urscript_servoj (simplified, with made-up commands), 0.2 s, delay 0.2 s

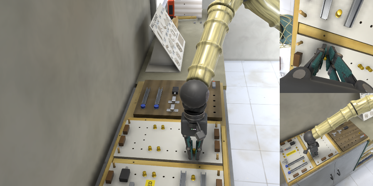R joints 129 15 52 104 -54 -61 -16, 682 49 52, 0 0 -100, 99 -14 0, 10. Torso joints 546. Base. Camera 770 837 777, 8 -85 -52, -100 -4 -9
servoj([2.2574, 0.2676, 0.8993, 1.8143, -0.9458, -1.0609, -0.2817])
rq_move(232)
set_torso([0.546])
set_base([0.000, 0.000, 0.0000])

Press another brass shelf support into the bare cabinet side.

servoj([2.2576, 0.2682, 0.9003, 1.8119, -0.9437, -1.0638, -0.2843])
rq_move(198)
set_base([0.000, 0.000, -0.0001])
